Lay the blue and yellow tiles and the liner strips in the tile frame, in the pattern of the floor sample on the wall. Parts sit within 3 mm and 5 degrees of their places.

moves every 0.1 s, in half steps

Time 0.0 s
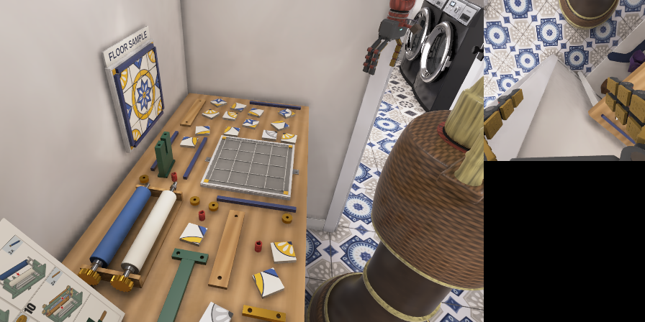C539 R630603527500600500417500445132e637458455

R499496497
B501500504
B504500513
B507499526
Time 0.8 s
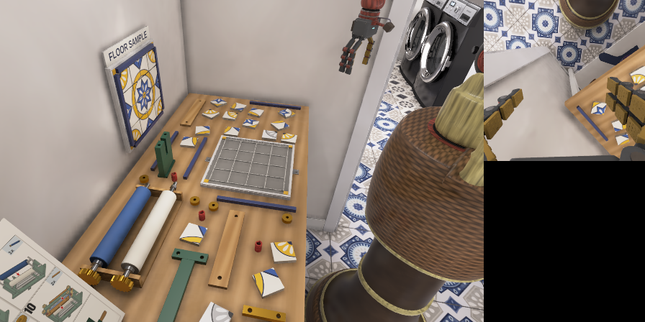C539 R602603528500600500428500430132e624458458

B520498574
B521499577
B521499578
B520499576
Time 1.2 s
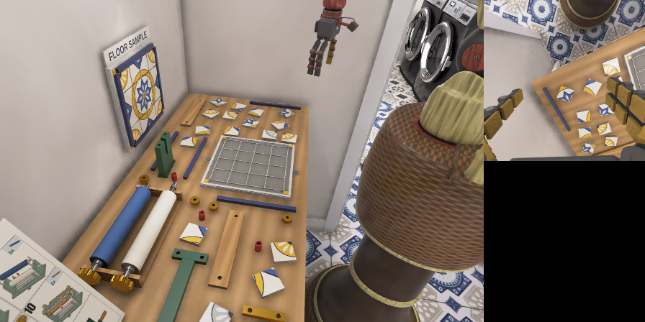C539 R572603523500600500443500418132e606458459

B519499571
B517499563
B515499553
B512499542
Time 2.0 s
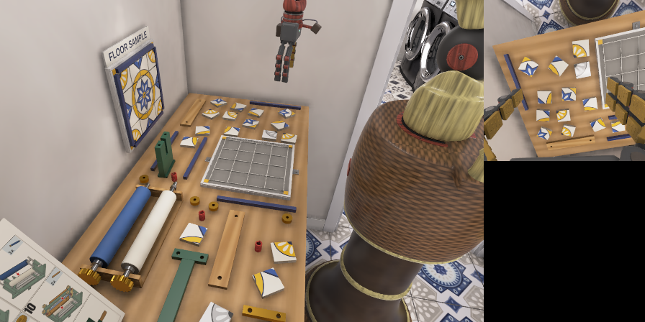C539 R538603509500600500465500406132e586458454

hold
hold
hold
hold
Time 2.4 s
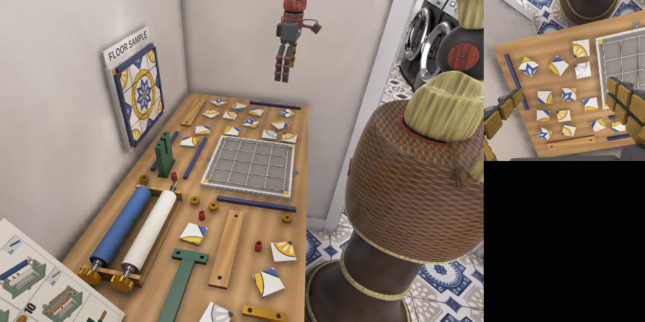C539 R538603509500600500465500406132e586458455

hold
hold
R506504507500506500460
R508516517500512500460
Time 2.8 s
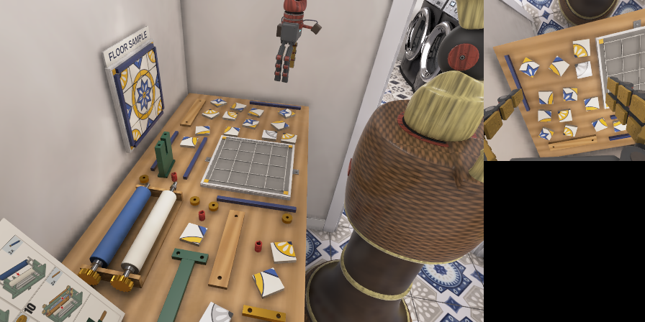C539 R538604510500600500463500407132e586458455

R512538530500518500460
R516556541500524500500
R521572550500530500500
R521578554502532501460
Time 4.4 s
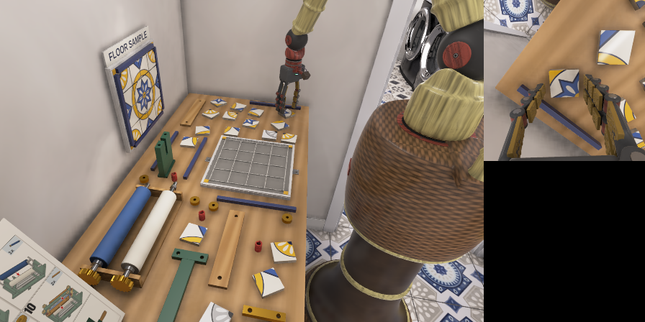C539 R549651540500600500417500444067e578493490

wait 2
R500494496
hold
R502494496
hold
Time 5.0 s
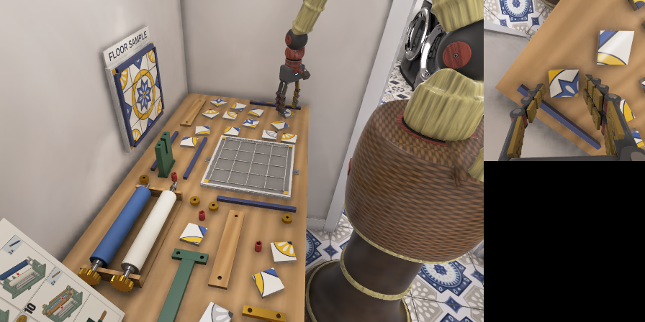C539 R549650539500600500417500444067e578493490

hold
hold
R502504496
R503514495499502502500
R503518495
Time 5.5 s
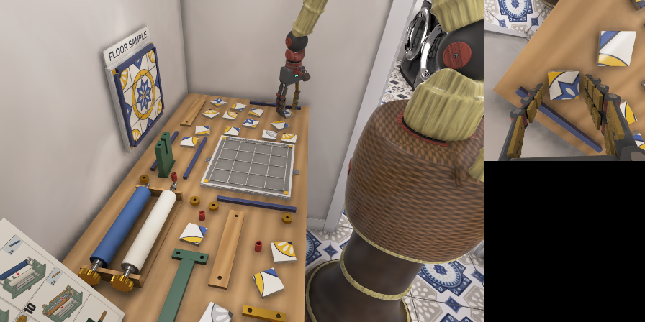C539 R549652539500600500417500445067e577494491

R501512498
R501504498
hold
R502496496500500500479
hold
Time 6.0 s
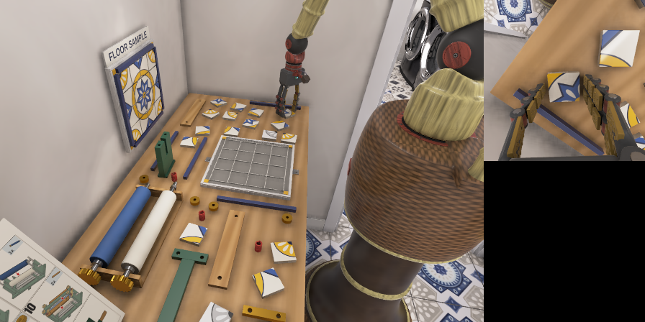C539 R549654539499600500417499445067e577496492

hold
hold
hold
hold
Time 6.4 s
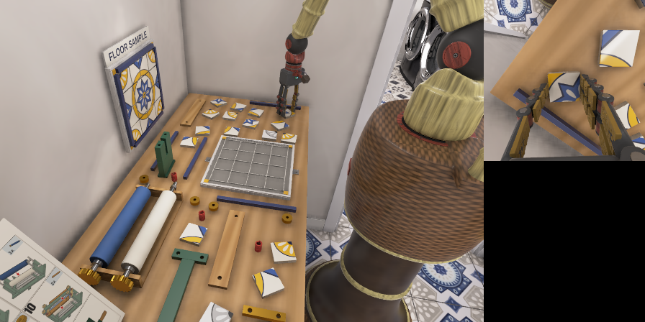C539 R549654539500600500417499445055e577496492

hold
hold
hold
hold
hold
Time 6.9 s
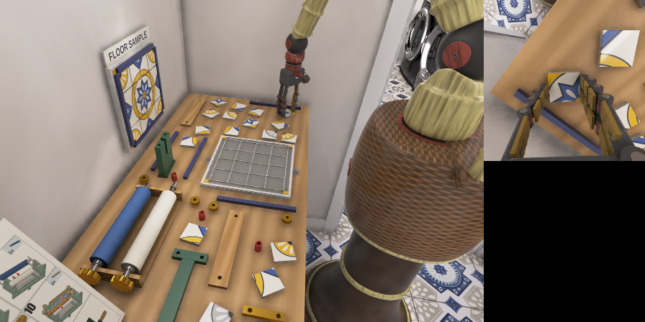C539 R549654539500600500417499445054e577496492

R502486496
R501476494500498500500
R494466480500494500500
R485462457500490500500
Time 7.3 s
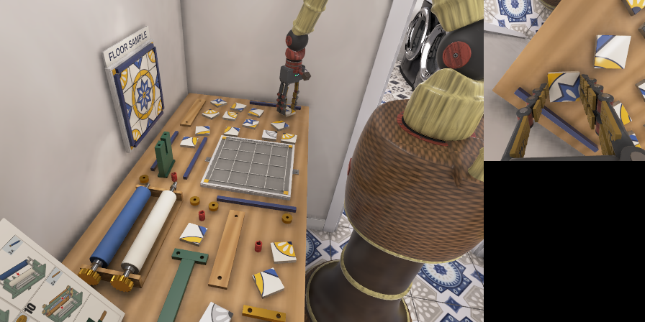C539 R548651538499600499418499443054e577492490

R473464430500482500500
R466470407500474500500
R463478395500472500500
R460482391500472500500
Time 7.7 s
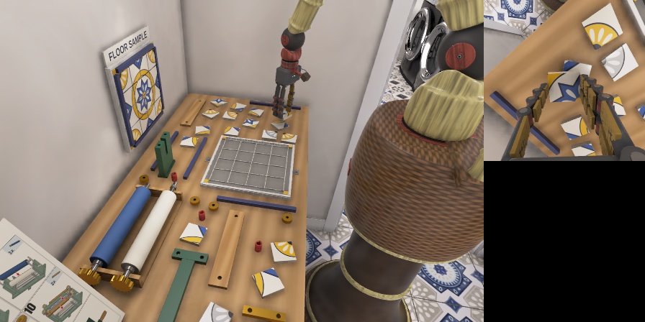C539 R541644517500600501430500429054e573484479

R460484391498470499500
R460486393497470501500
R460490391497470501500
R460492391499470502500
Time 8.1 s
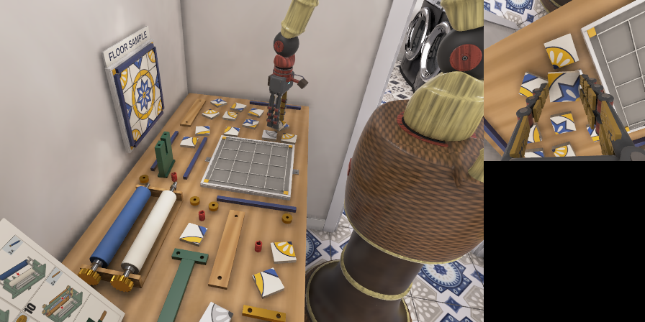C539 R533643497500600500445500417054e567480466

R459492390499470502500
R459496388497472501500
R459500390498472499500
R460504393498470499500
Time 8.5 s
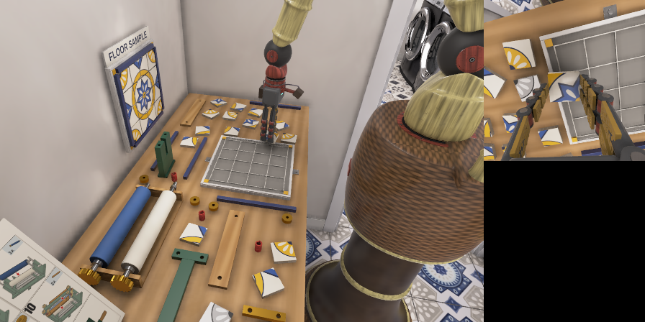C539 R523643472500600501466501406054e560477452

R462508401497472501500
R469512415497476501500
R480516440499484502500
R489516466499492502500
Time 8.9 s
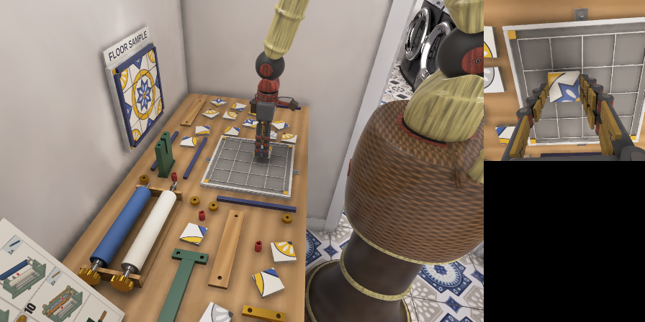C539 R517646455500600501481501402054e553479441

R497510488497496501500
hold
R501498503
hold
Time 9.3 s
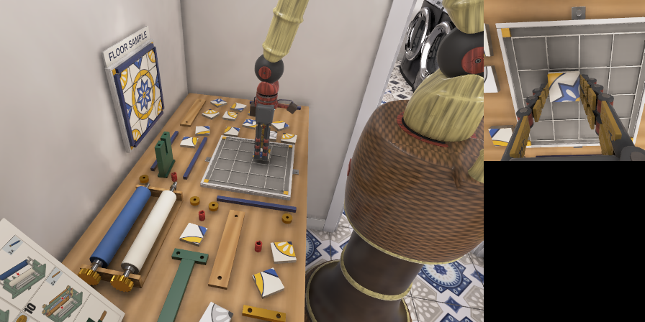C539 R516647455500600500482500402054e552480441

hold
hold
hold
R503496504
hold
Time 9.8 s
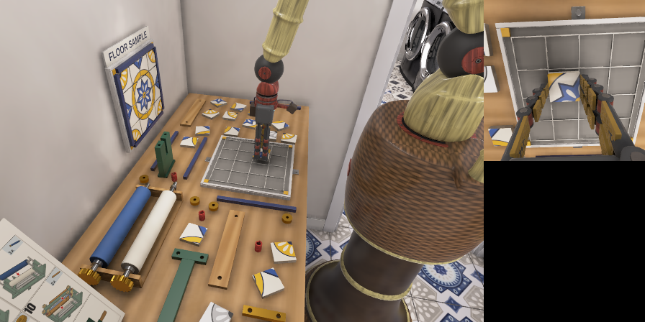C539 R516647455500600500482500402054e552481441

hold
hold
R503506499
R503516499502502501500
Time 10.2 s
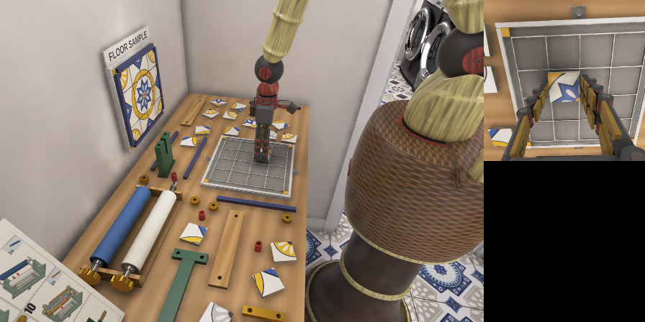C539 R517648455500600500482500402054e552481441

R503518499
R503514499500502500510
R502506501500500500508
hold
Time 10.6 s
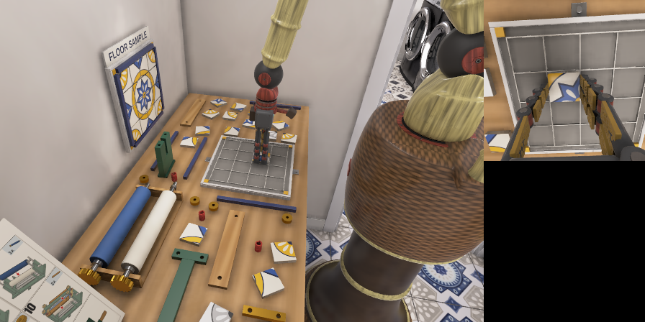C539 R516651455500600500481500402054e550484442

hold
hold
hold
hold
hold
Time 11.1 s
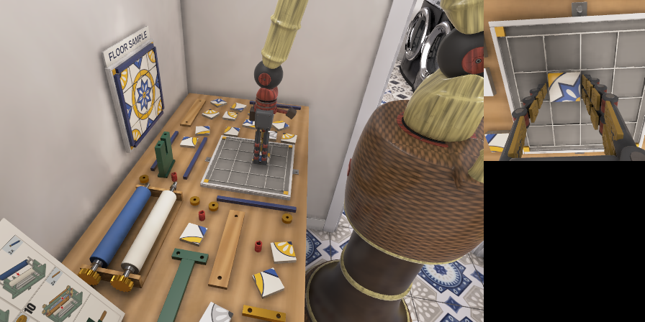C539 R516651455500600501481501402062e550484441

R504488500
R505480503
R515476516499500502497
R528478531497502501500
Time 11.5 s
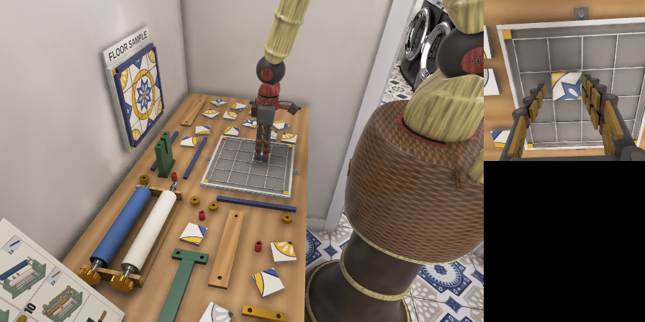C539 R518648457499600500481500402062e552481442

R544482552498504499500
R555488566500506500500
R561494573
R563498573501504498500
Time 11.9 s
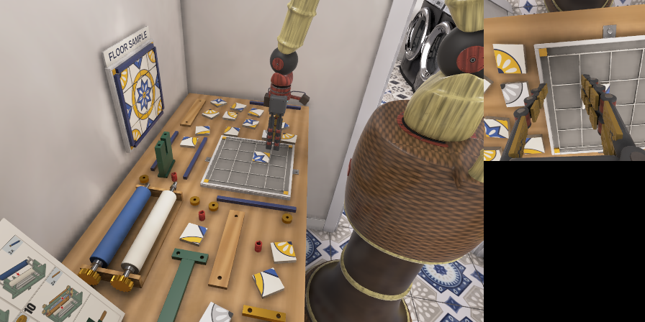C539 R528646468499600499478499402059e559479451

R562500575501506498500
R563504573503506499500
R559508567503504499500
R552510559503504499500
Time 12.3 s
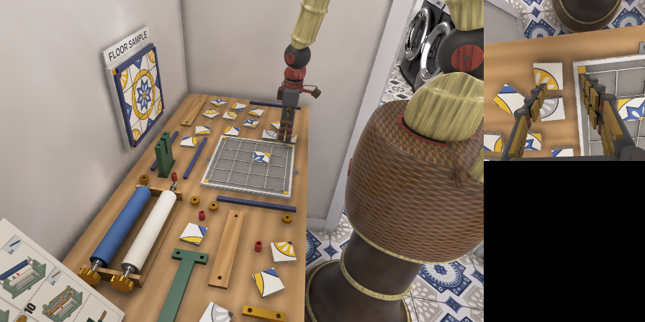C539 R542648485500600500474500403059e567480462

R536512541
R522512524500502500500
R509508509
hold
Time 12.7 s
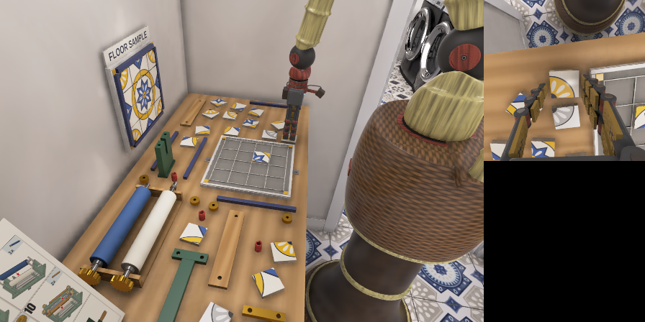C539 R546650490499600499473499404059e569482467

R501496498503500499500
hold
hold
R501508498
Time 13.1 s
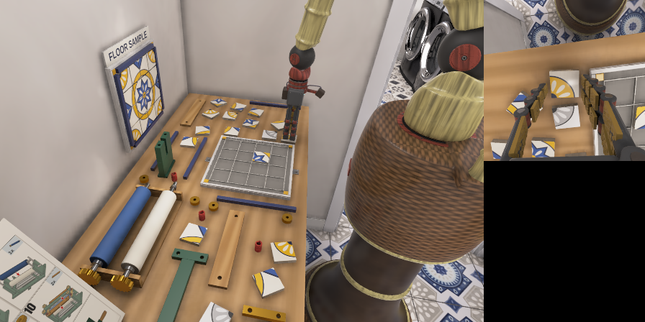C539 R545650490500600500473500404059e569482467

R501518498
R501520498
R500514500500500500486
hold
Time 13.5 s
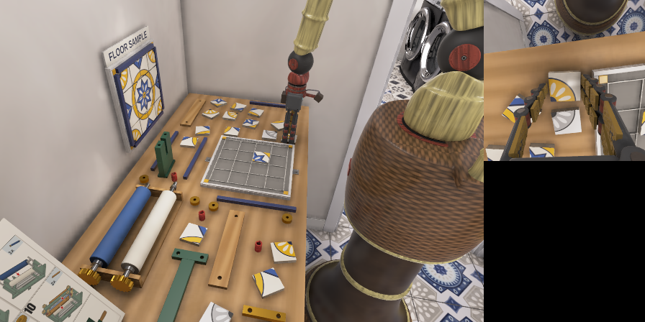C539 R545655491500600500473500404059e567485469

R504500497
hold
hold
hold
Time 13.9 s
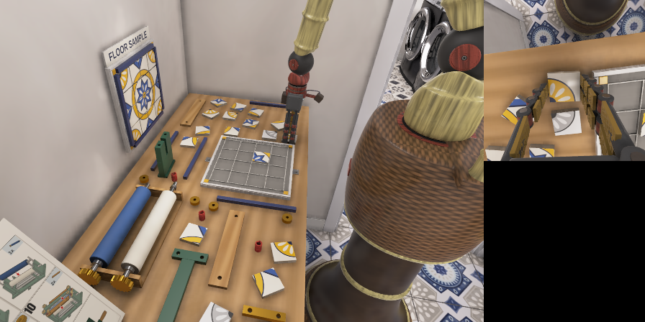C539 R545655490500600500473500404055e567485469

hold
hold
R501496498
R501486498
R499474497
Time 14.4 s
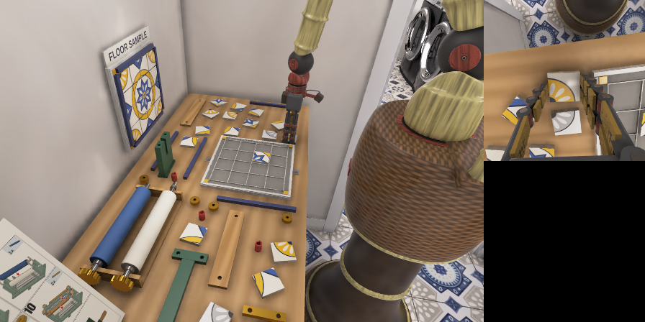C539 R545654490500600500473500404054e567485469

R489464486500490500500
R475460473500478500500
R450460455500464500500
R435466436500450500500
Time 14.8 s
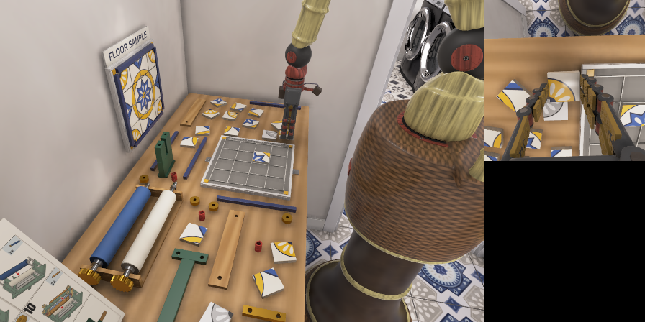C539 R540647485500600500487500401054e567479462

R424474427499442502500
R421480423499440502500
R419484423497438501500
R419488423497438501500
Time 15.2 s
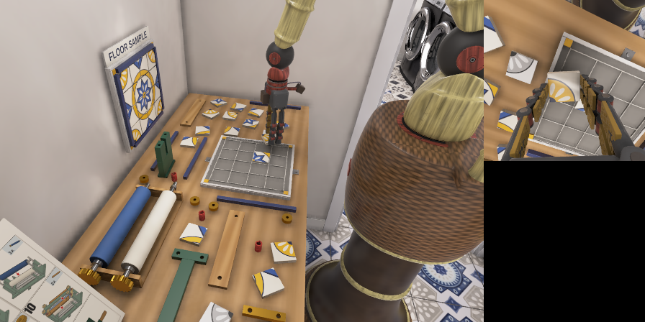C539 R525643472500600501524501403054e559477449

R418490424499438502500
R421494423499436502500
R420496425497436501500
R420498425497438501500
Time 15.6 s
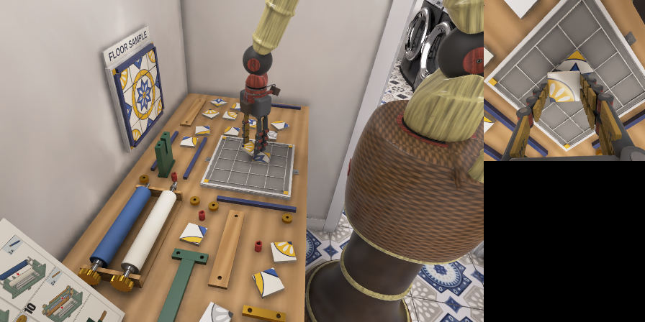C539 R508642455500600501565500424054e551479438

R417500426497438501500
R422506426499438502500
R428510431499444502500
R438514440499452502500
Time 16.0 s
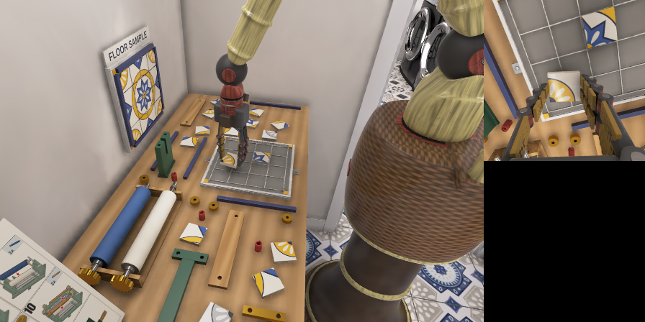C539 R489643438501600501593500464054e543484427

R459516461497466501500
R476516480496480503500
R492508494
R500500500499498502500
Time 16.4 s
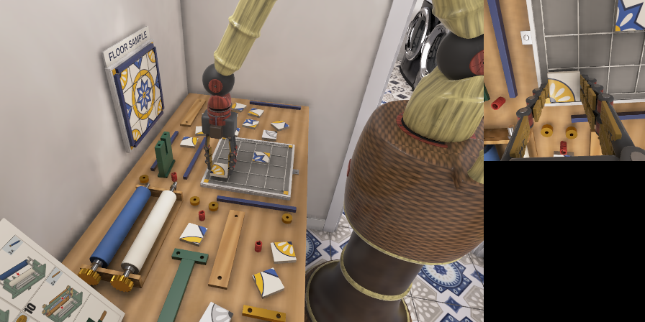C539 R482647431500600500598500481054e538489424

hold
hold
R502510501
R502522501
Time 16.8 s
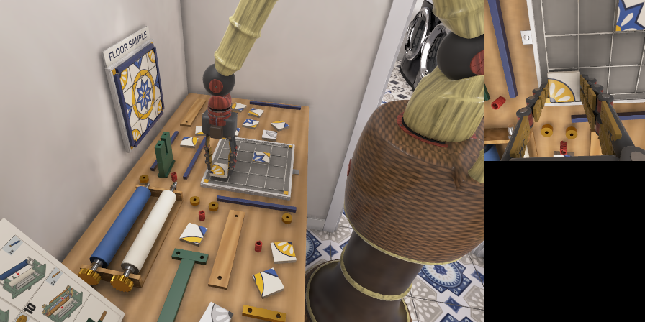C539 R482647431500600500598500481054e538489424

R504522502
R504514502500498500510
R504504502500498500508
hold
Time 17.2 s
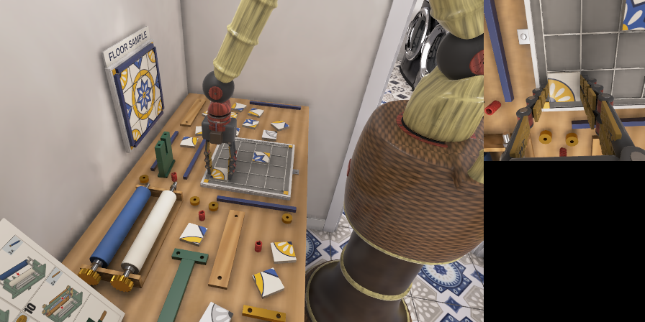C539 R482651432500600500598500482054e536492424

hold
hold
hold
hold
hold
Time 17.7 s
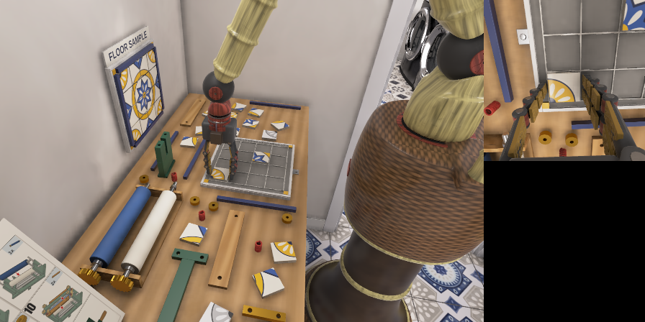C539 R482652432500600500598500482062e536492425

R504488502
R503478499500502500504
R498470481
R492468461500502500500
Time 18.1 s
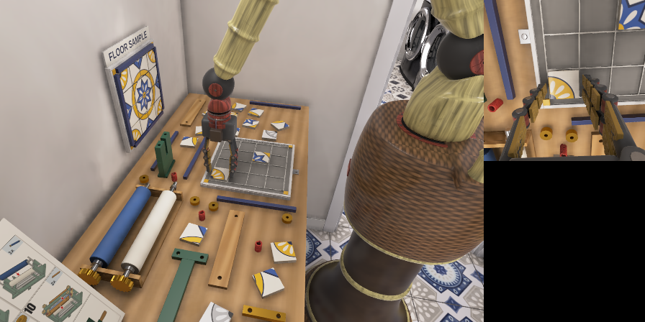C539 R482649431500600500598500481062e537490423

R485468433500504500500
R479472413500506500500
R475476402500508500500
R477482399499508502500
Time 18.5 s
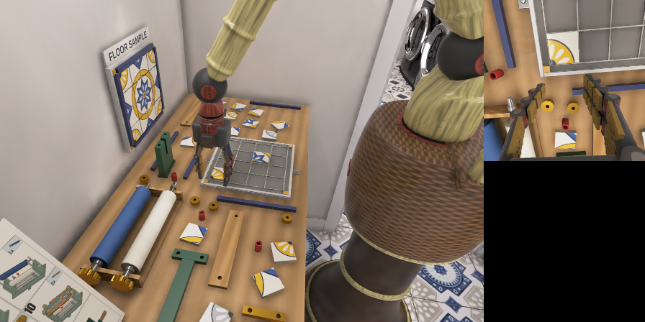C539 R478643413500600501597500477066e538488413

R477486399499506502500
R477492399500506500500
R475500398498508499500
R477508399497508501500
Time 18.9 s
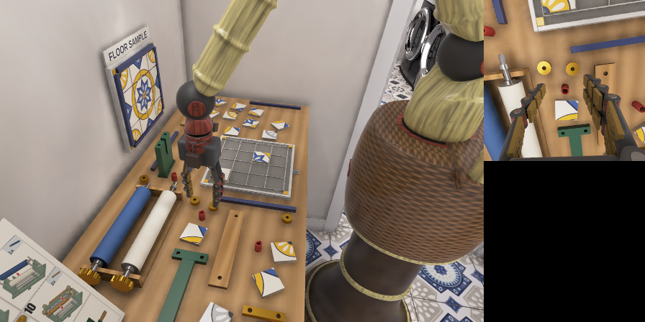C539 R472642391500600501596500472066e536490400

R480520411497506501500
R485530429499504502500
R492534456
R496528480497502501500
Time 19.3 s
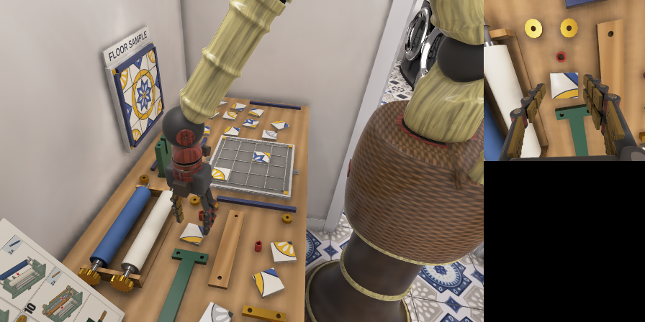C539 R468648375500600501595500468066e533497391

R500514496
hold
hold
R504496502
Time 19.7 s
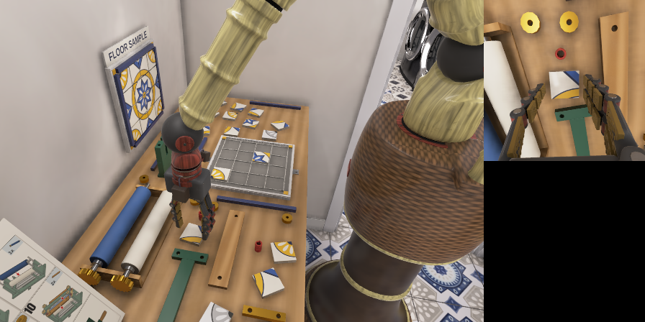C539 R468650375500600500595500468066e532499391

R504498502
R502506501
R503514499
R503516499
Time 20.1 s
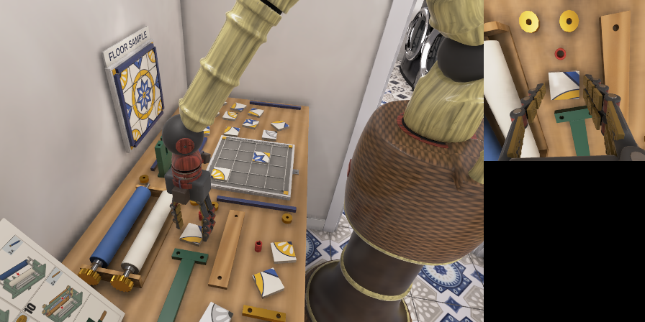C539 R468652374500600500595500468066e532500390

R502512501500500500479
R502504501
hold
hold
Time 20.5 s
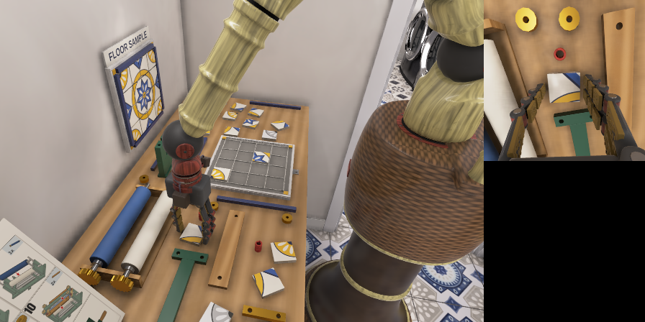C539 R468655374500600500595500468066e531502390

hold
hold
hold
hold
